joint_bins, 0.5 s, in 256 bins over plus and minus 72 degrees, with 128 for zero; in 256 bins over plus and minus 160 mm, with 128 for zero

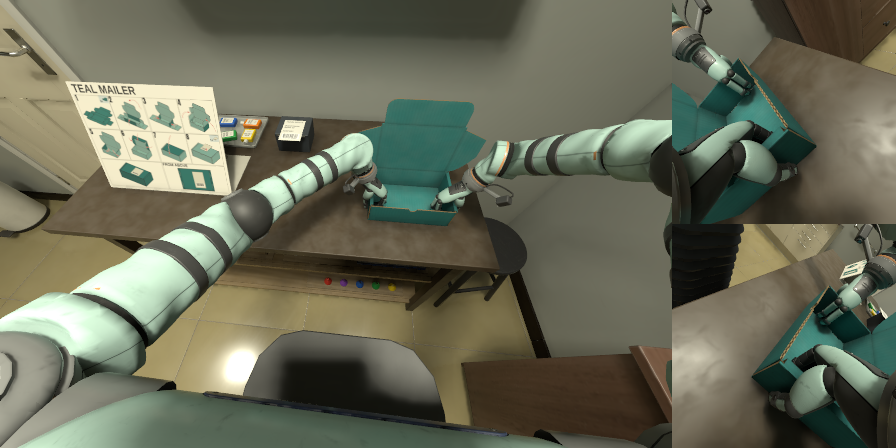R joints 97 49 -132 67 -29 50 73, 545 -269 18, -3 -24 -97, 6 97 -24, 8, tips 13 30 103, 17 48 103, 4 52 104. L joints 70 7 -47 46 91 -84 -22, 551 -40 17, 0 24 -97, -6 97 24, 7, tips 13 -36 104, 17 -54 104, 4 -58 103. Torso joints 246. Base. Head 6 50. Camera 129 8 559, 54 7 -84, 10 -99 -1

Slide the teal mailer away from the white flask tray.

128 128 128 128 128 128 128 66 128 118 129 128 136 128 128 134 128 128 128 128 129 128 128 128 64 128 138 128 128 121 128 128 123 128 128 128 128 128 128 128
